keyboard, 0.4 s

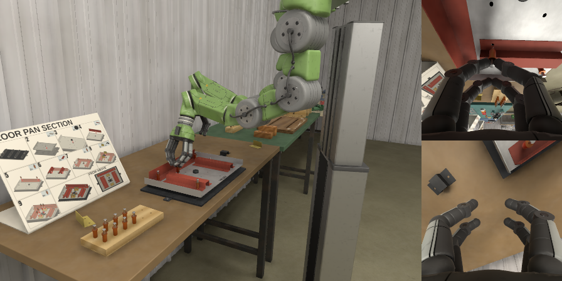R -58 382 1507, 0 100 0, -86 0 -52, 42, tips 19 -29 147, 18 29 146, -18 29 147, -18 -29 147. L -126 411 1151, -20 90 -38, 89 1 -46, 4, tips 19 10 146, 18 -10 147, -18 -5 146, -18 7 146. Base. Camera 1352, 1 27 96, 100 -2 0

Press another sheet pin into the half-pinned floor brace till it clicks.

R> x1 L> f5 s1 x4
